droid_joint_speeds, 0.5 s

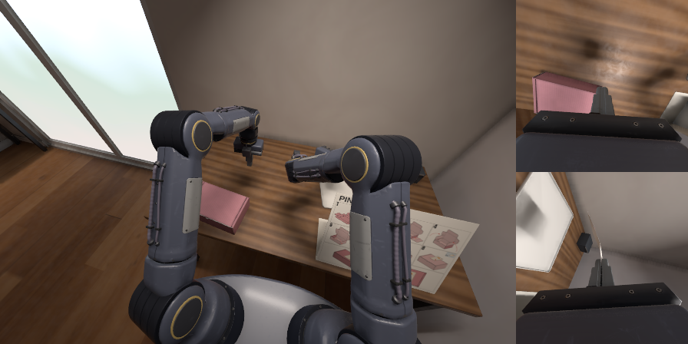R joints -30 55 -13 93 -101 73 33, 623 -191 284, 65 -72 -24, 34 -1 94, 0. L joints -14 50 -11 68 -13 65 11, 592 159 217, 0 0 -100, -1 -100 0, 0. Torso joints 574. Base. Head 11 49. Camera 51 14 805, 64 13 -76, 20 -98 0

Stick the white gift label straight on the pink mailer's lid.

[0.00, 0.00, 0.00, 0.00, 0.00, 0.00, 0.00, 1.00, 0.00, 0.00, 0.00, 0.00, 0.00, 0.00, 0.00, 1.00, 0.000, -0.131, 0.276, -0.194, 0.00, 0.00]
